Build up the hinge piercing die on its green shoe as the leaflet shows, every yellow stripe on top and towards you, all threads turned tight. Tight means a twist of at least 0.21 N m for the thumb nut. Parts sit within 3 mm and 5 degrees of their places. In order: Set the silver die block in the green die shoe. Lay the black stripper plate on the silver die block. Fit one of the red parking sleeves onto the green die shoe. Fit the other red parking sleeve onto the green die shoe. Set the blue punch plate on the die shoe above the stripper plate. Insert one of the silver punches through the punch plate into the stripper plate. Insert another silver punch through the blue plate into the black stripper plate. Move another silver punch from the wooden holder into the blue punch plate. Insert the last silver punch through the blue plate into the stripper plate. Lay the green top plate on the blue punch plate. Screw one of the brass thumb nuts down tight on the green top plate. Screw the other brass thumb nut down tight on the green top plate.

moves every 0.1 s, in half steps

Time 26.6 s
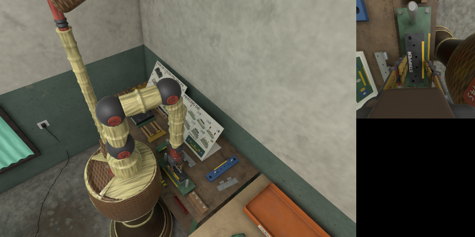C549 R505812418500600500421500439049e494638412

R498504496
R498506496
R498506498
R498504498
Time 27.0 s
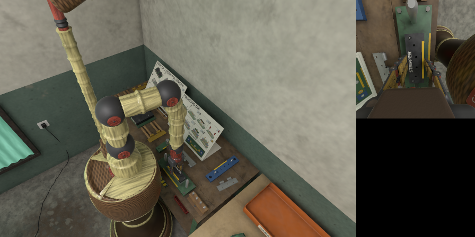C549 R505814418500600500421500439049e494641412

R498502498
hold
hold
R500494498
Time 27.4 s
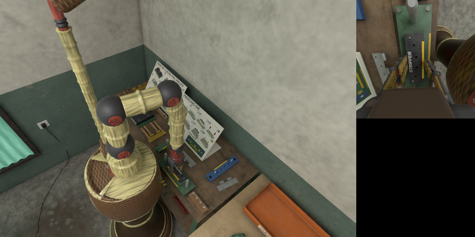C549 R505815418500600500421500439049e494641412

hold
hold
R500494498500500500500
R498498498500500500510
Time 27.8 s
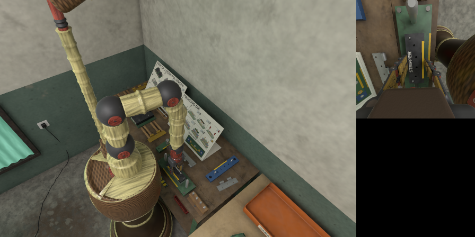C549 R505815418500600500421500439049e494641412

R498498498500500500508
hold
hold
hold
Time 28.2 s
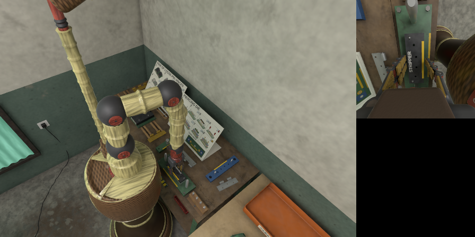C549 R505815418500600500421500439057e495642413

hold
hold
hold
R500488498502502500490
R498476500
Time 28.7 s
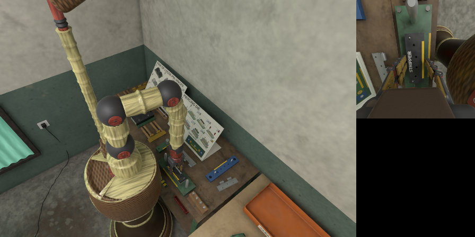C549 R505814418500600500421500439054e494641412

R488462514
R475456535
R452462565
R435476590
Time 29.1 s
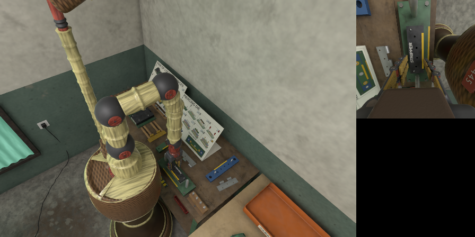C549 R501807424500600501420501440047e490634417

R417484604
R409488607
R403490605
R403492603502500504500
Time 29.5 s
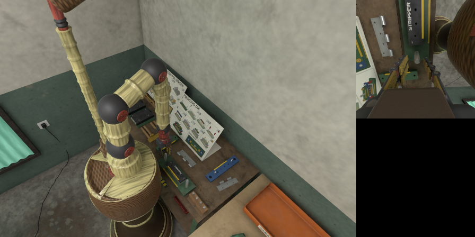C549 R484805445501600499420501439047e477631437

R403492603
R403492603
R403494601
R405494601
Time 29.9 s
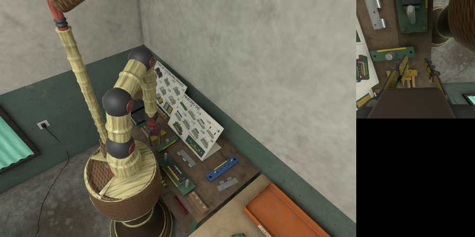C549 R468804464501600499420500440047e462630456

R413496591
R422496580
R440496562
R453496547
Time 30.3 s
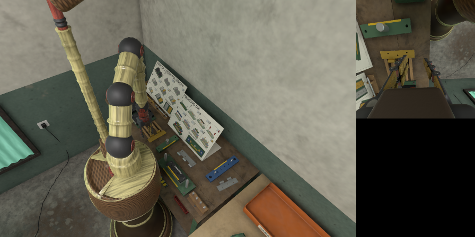C549 R451803483501600500420500440047e450629471

R467496531
R477498519
R488500506
hold
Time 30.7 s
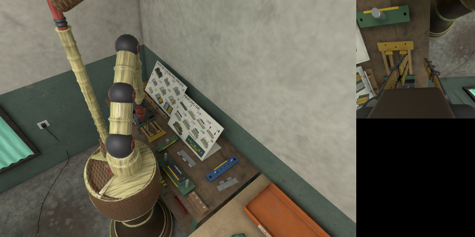C549 R446803489500600500420500440047e446629476

hold
hold
R498500494
hold
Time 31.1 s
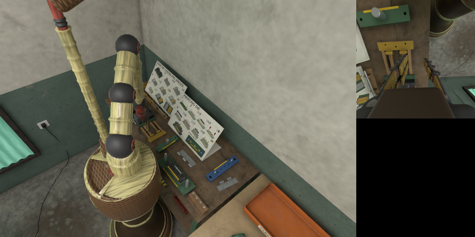C549 R447803489500600500420500440047e446629476

R498500494
hold
hold
hold
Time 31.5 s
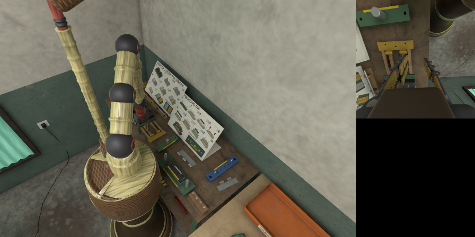C549 R446803489500600500420500439047e446629476

hold
hold
B500501500
B499504500
B498508500
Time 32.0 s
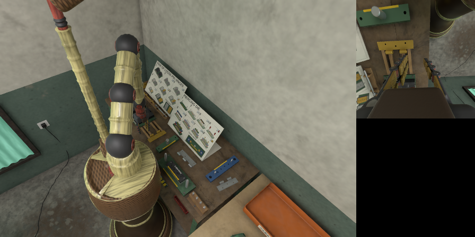C549 R446803490500600500420500440047e445629477

B496513500
B495517500
B494520500
B494523500
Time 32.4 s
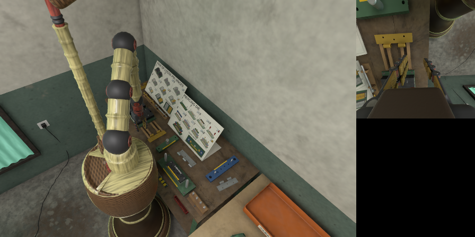C549 R442803494500600500420500439047e441629482

B493527500
B492531500
B491534500
B490536500
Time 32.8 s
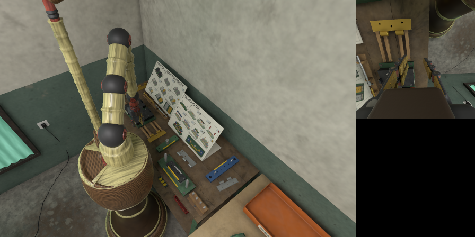C549 R433803505500600500420500440047e433629491

B489539500
B489542500
B488544499
B488545499
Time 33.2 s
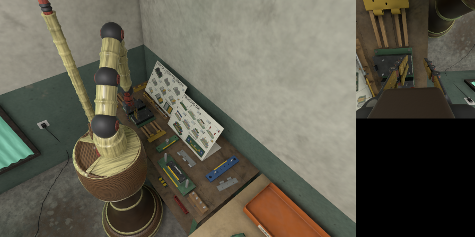C549 R422803518500600500420500440047e422629504

B487547500
B487549500
B486550500
B487550500
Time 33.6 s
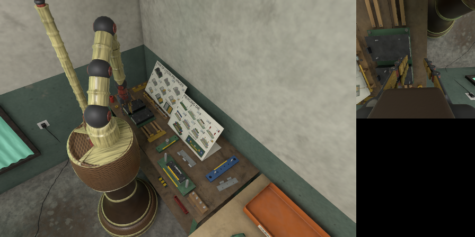C549 R409803534500600500420500440047e410629519

B486550500
B486550500
B486549500
B487549500
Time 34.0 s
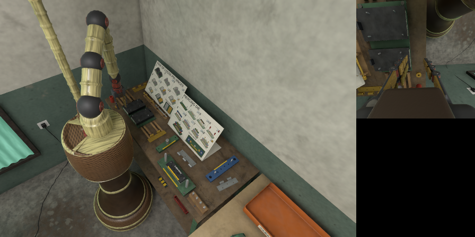C549 R395803549500600500420500440047e396629534

B487548500
B488547500
B488545500
B488543499
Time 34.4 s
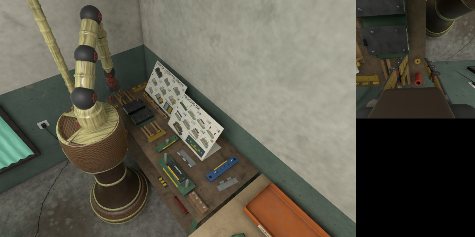C549 R385803562500600500420500440047e384629549

B489540499
B490538500
B491536500
B491533500
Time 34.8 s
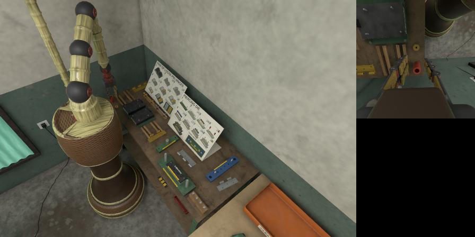C549 R373803576500600500420500440047e374629561

B492529500
B493526500
B494522500
B495519500
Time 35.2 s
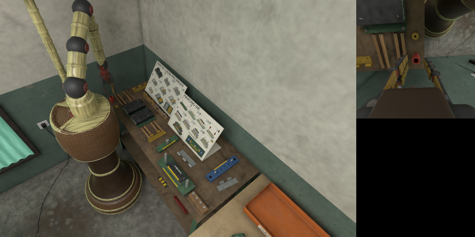C549 R367803584500600500420500440047e367629570

B496515500
B497511500
B498507500
hold
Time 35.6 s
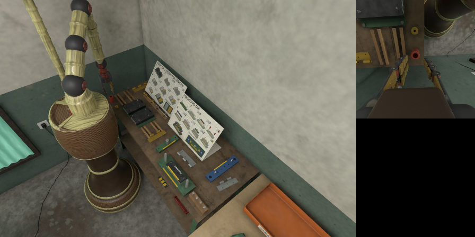C549 R364803587500600500420500440047e363629574

hold
hold
hold
hold
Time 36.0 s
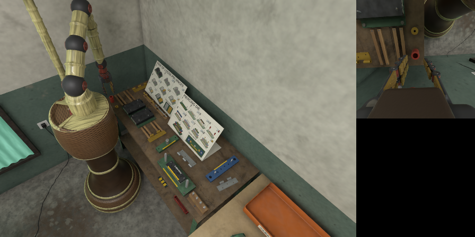C549 R364803587500600500420500440047e363629574

hold
hold
hold
hold
R502508490
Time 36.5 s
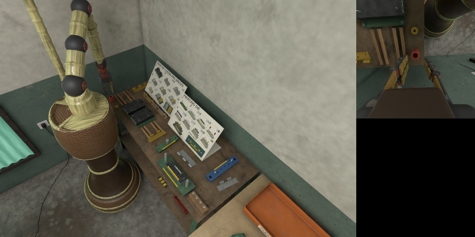C549 R364803587500600500420500440047e363629574

R504520488
R504538488500498500500
R504550490
R502552488
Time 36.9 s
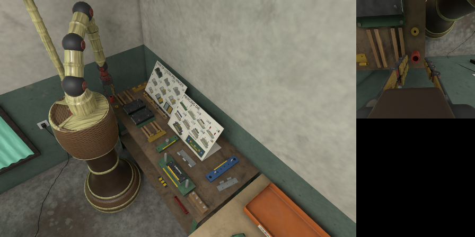C549 R365808586500600500421500439047e364636574

R500546490
R498532494
R498520496
hold
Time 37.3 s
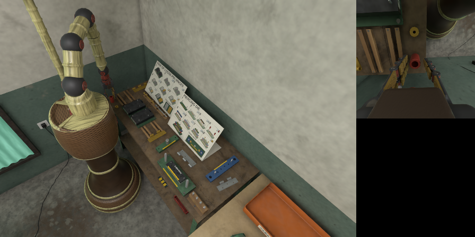C549 R365817585500600500421499439047e364644573

R500500496
hold
R500498496500500500460
R498498496500500500460
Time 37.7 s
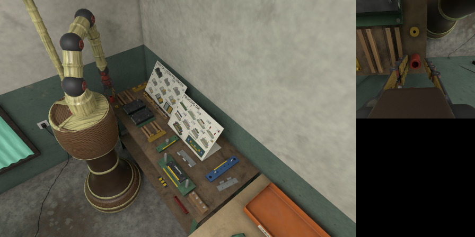C549 R365817585500600500421500439047e364644573

R498498496500500500460
hold
R500498496502500500460
R500498494500500500465
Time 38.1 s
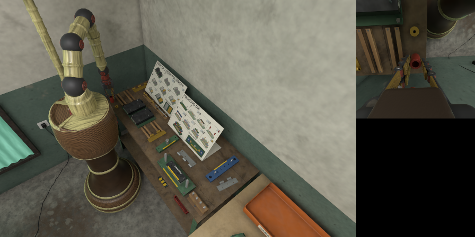C549 R365817585500600500421500439030e364644573

R500498494500500500500
hold
hold
hold
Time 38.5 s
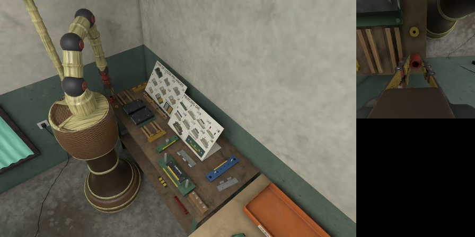C549 R365818585500600500421499439030e364644573

hold
R498486496
R502470494
R513444480
R531430459
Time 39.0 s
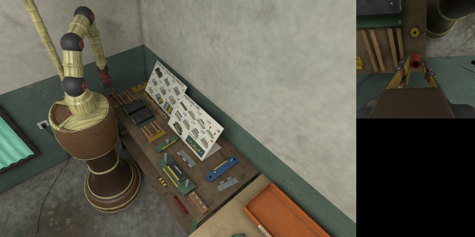C549 R366812584500600500421500439030e365639572

R554428430
R575438406500502500500
R589450391
R593458391
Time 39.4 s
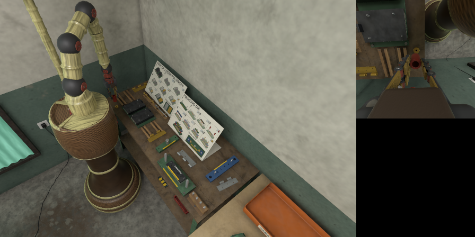C549 R379800569499600501420499440030e377626555

R593466391
R593472393
R593476391
R595478391
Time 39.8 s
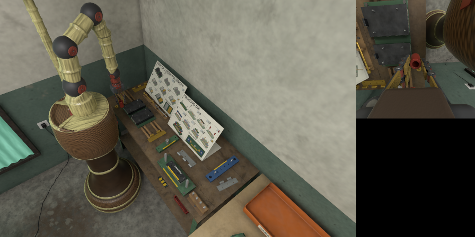C549 R397794548498600501420499440030e391621536

R595478389
R595480389496500496500
R595482389
R593484389
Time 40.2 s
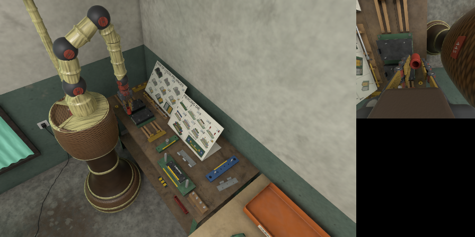C549 R416790527499600501420500440030e406617519

R593484387
R587484391
R562490420
R535496453
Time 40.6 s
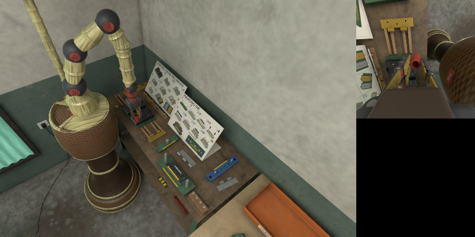C549 R433787507499600501420500440030e421614503

R515500476
R511498482498498498500
R511496482
R513496480
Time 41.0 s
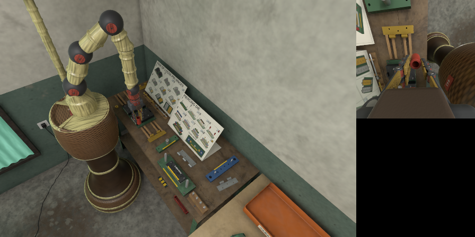C549 R436786503500600500421500439030e425613500

R513496478
R515496478
R513496480
R511498480
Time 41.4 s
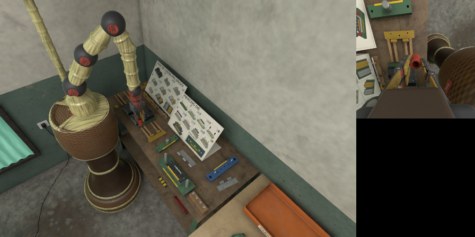C549 R440786499500600500421500439030e428613497

R513498478
R523496467500500500500
R535492453
R542492441
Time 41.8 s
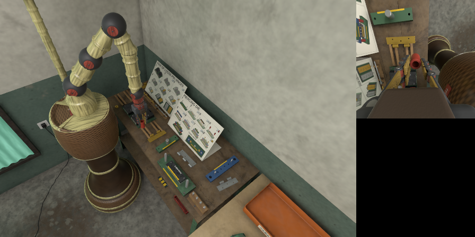C549 R445785493500600502421501439030e430612490

R548490433
R564490416e507510450
R579486400e506512438
R589482391e508514434
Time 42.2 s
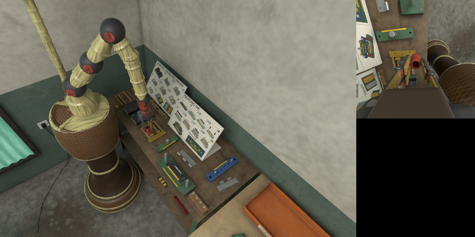C549 R458784477499600501421500439030e430613479

R589482389e514518440
R589484389e518522443
R587486393e521530447
R581490404
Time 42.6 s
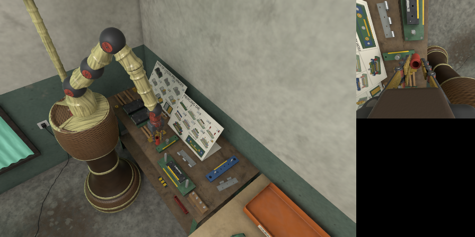C549 R475781455499600501421500439030e432617466

R570496418
R552508436
R537516457
R517520477
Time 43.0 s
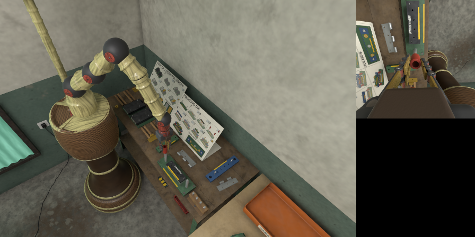C549 R487783440499600501421500439030e436624458

R504518494498500498500
R498512502
R496508504
hold
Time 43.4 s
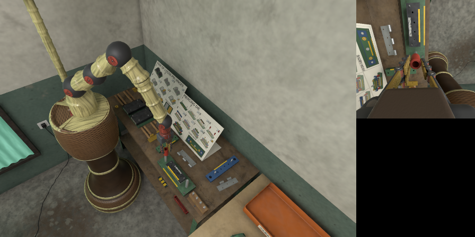C549 R488787440500600500421500439030e439626457

hold
hold
hold
hold
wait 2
